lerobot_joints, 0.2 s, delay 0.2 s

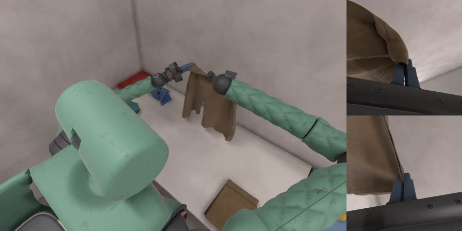R joints 92 28 -88 116 33 -79 -8, 807 70 536, 85 17 -50, 49 10 87, 3. L joints 22 55 -20 116 149 1 0, 810 326 526, 79 -53 31, -28 14 95, 4. Torso joints 861. Base. Camera 19 -218 1124, 52 45 -73, 65 -76 0
{"right_j1.pos": 92.2, "right_j2.pos": 28.4, "right_j3.pos": -88.3, "right_j4.pos": 116.3, "right_j5.pos": 33.4, "right_j6.pos": -79.1, "right_j7.pos": -8.2, "right_grip.pos": 3, "left_j1.pos": 21.8, "left_j2.pos": 54.8, "left_j3.pos": -19.9, "left_j4.pos": 116.4, "left_j5.pos": 149.3, "left_j6.pos": 0.8, "left_j7.pos": 0.1, "left_grip.pos": 4, "t1.pos": 861.0, "forward.pos": 0.0, "left.pos": 0.0, "turn_left.pos": 0.0}

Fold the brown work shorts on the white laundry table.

{"right_j1.pos": 92.2, "right_j2.pos": 28.4, "right_j3.pos": -88.4, "right_j4.pos": 116.3, "right_j5.pos": 33.4, "right_j6.pos": -79.2, "right_j7.pos": -8.2, "right_grip.pos": 0, "left_j1.pos": 21.7, "left_j2.pos": 54.7, "left_j3.pos": -19.7, "left_j4.pos": 116.3, "left_j5.pos": 149.2, "left_j6.pos": 0.7, "left_j7.pos": 0.0, "left_grip.pos": 2, "t1.pos": 861.1, "forward.pos": 0.0, "left.pos": 0.1, "turn_left.pos": 0.0}
